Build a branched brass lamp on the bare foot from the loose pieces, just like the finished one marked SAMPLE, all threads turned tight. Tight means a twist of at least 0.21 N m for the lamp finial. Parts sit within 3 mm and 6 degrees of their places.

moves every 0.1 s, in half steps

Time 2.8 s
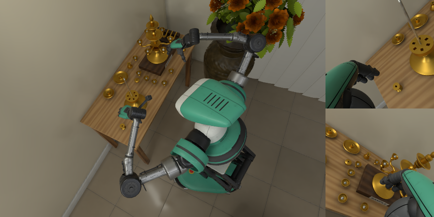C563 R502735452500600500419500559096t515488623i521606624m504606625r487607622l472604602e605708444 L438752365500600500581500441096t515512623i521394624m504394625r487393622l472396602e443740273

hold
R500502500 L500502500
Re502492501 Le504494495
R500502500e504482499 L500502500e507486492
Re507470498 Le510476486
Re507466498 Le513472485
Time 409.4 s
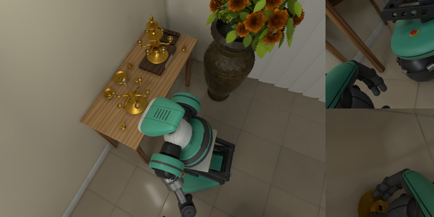C563 R506995434511595470479532592027t514532626i525572628m503577630r490540566l479539559e517860409 L473915225503596527520525405024t514473624i524434625m507434625r490460566l478460560e509834249

Rt497504498i499496500m501494500
Rt496503498i496489498m501490497
Rt496508497m501490497
Rt498512497i498494499m501492498
Rt500516496i499500500m500499500
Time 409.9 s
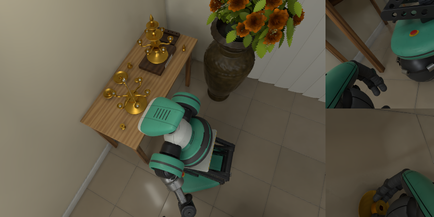C563 R507995434511595469479532592020t511531625i521564627m503569627r490540566l479539559e517860409 L473915225503596526520525405024t514473624i524434625m507434625r490460566l478460560e509834249

Rt502520494i500501500m500498499
Rt503523493m500497499
Rt504524493i500499500
hold
Rt501505499
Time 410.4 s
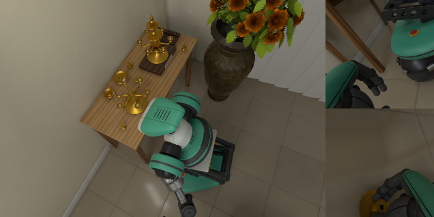C563 R507995434511595469479532592019t511534625i521566627m503571627r490540566l479539559e517860409 L473915225503596527520525405024t514473624i524434625m507434625r490460566l478460560e509834248

Rt502508497m500495499
Rt503509497m500494498
Rm501494498
Rt504513496m501494498
Rt504516496m501494498
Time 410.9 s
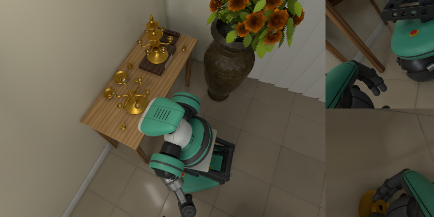C563 R506995434511595469479532592020t512532625i522565627m504569627r490540566l479539559e517860409 L473915225503596526520525405024t514473624i524434625m507434625r490460566l478460560e509834249

hold
hold
Re508500507
hold
hold
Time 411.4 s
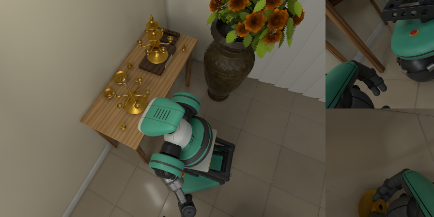C563 R507995434511594469479533592019t513533625i522566627m504569627r490540566l479539559e518860410 L473915225503596526520525405024t514473624i524434625m507434625r490460566l478460560e509834249

Re501498509
hold
R504500501
R504496501t501507498m500493498e528498504
R504488501t501510497e552496501
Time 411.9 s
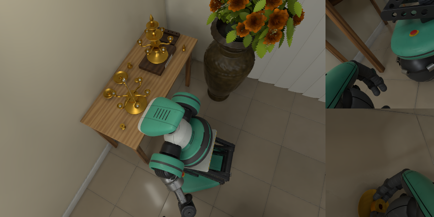C563 R507995434511595469479532592020t514534625i522567627m504570627r490540566l479539559e520860411 L473915225503596526520525405024t514473624i524434625m507434625r490460566l478460560e509834248

R504484499t501512496m501492497
R500480500t501513496i499496499
R502480501t501514496i499495499
R501480498t500515495i499494499m500491496
hold
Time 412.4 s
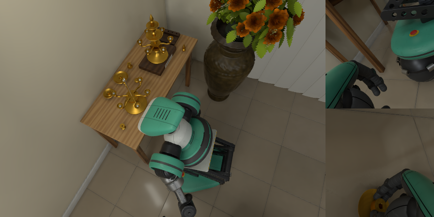C563 R507990434511594469479533592019t515535625i521568627m504570627r490540566l479539559e532858411 L473915225503596526520525405024t514473624i524434625m507434625r490460566l478460560e509834249

R500494500
hold
hold
hold
B500499497
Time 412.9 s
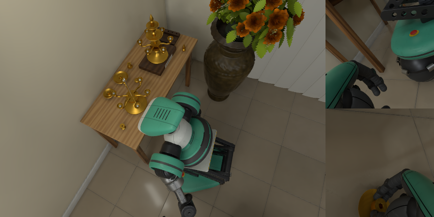C563 R507990434511594469479533592019t515535625i521568628m504571627r490540566l479539559e533858411 L473915225503596526520525405024t514473624i524434625m507434625r490460566l478460560e509834249

B499498487
B497496472
B496493456
B495491443
B494490433
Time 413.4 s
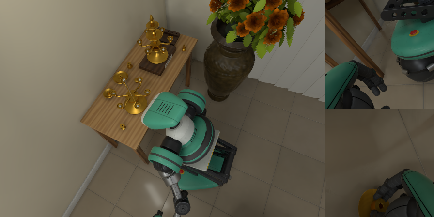C563 R523990439507594468491533594019t515535625i521568628m504571627r490540566l479539559e543858413 L461915237507596526507525404024t514473624i524434625m507434625r490460566l478460560e501834254

B493489426
B492488422
B492488422
B493488426
B494490433
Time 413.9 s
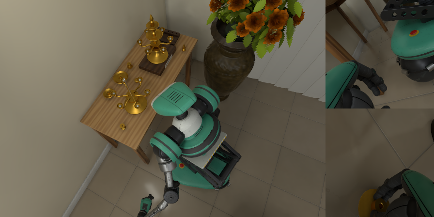C563 R555990442498594467516533593019t515535625i521568628m504571627r490540566l479539559e568858412 L443915263513596523482525405024t514473624i524434625m507434625r490460566l478460560e486834269

B495491444
B496494457
B498496473
B499498488
hold
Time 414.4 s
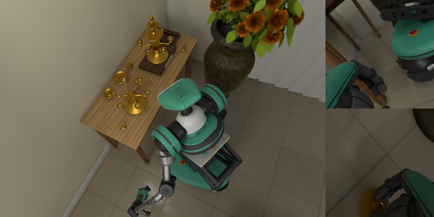C563 R568990441495594467526533591019t514535625i521568628m504571627r490540566l479539559e580858409 L437915275516596521472525407024t514473624i524434625m507434625r490460566l478460560e480834278

hold
R500496500
R499492502
R501486504503500499500
R502482507504500499500
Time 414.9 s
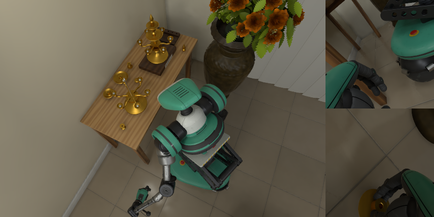C563 R568989442495595468526532591019t514535625i521568628m504571627r490540566l479539559e582857408 L437915275516596521472525407024t514473624i524434625m507434625r490460566l478460560e480834278

R502478507504500499500
R501474509504498499500
R501470509505498497500
R503466511507498498500
R503462511507500498500
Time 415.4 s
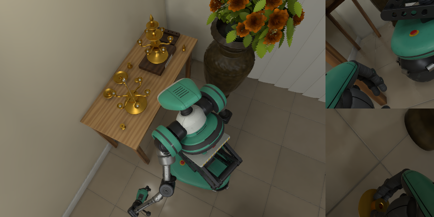C563 R568982444497596473525527593019t514535625i521568628m504571627r490540566l479539559e589854404 L437915275516596521472525407024t514473624i524434625m507434625r490460566l478460560e480834278

R502456513507500498500
R504454514507498498500
R505450516509498499500
R505446518509498499500
R503442518509498499500e539474489
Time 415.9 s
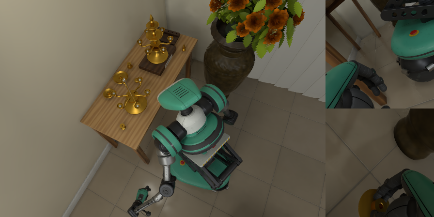C563 R569970448498598479524520595019t514535625i521568628m504571627r490540566l479539559e597849399 L437915275516596521472525407024t514473624i524434625m507434625r490460566l478460560e480834278

R504438520509498499500e538472491
R506434521509498499500e539470489
R506432521509498499500e537470488
R506430521509498497500e536468490
R504428520509498497500e535468490
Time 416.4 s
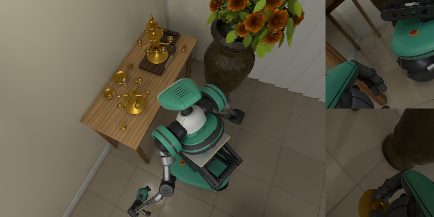C563 R570953453501599487523512597019t514535625i521568628m504571626r490540566l479539559e607841396 L437915275516596521472525407024t514473624i524434625m507434625r490460566l478460560e480834278

R506426521509500499500e534466492
R505428516509500499500e531466493
R507428519509498499500
R505428516507498498500
R505428518506498500500
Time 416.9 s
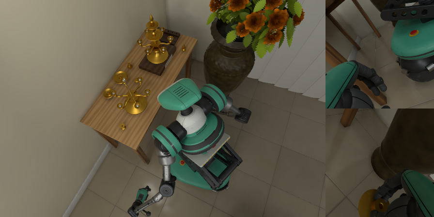C563 R571937457502600494522506597019t514535625i521568628m504571626r490540566l479539559e615832394 L437915275516596521472525407024t514473624i524434625m507434625r490460566l478460560e480834278

R505428516504500499500
R506430514504500499500
R505430512505500497500e524464503
R503434511
R503438511503498499500
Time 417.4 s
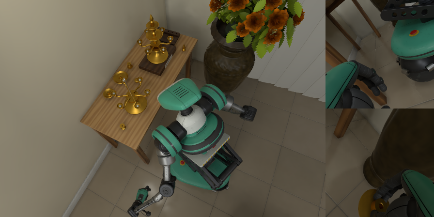C563 R572919461503600498522502598019t514535625i521568628m504571626r490540566l479539559e622823394 L437915275516596521472525407024t514473624i524434625m507434625r490460566l478460560e480834278

R503444509
R504448508503500499500
R503452505503500499500
R503456505e512474502
R503460505502500501500e512474502
